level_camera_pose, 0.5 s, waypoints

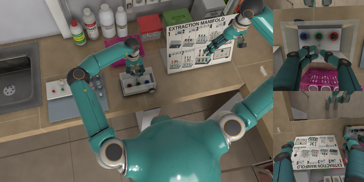R 389 770 538, -1 100 0, -97 -1 -23, 126, tips 0 -75 146, 12 74 147, -12 74 147. L 4 1046 556, 10 99 -13, -98 7 -17, 5, tips 0 12 145, 12 -13 147, -12 -7 145. Base. Camera 1156, 0 92 40, 100 -1 0
R597692385499600500403499477126t500500500i500500500m500500500 L501761389510599487402507483005t500500500i500500500m500500500 B500500500

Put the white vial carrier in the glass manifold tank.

R597692384500600500403500477126 L501764389510599488402508483000t500499499i500501499
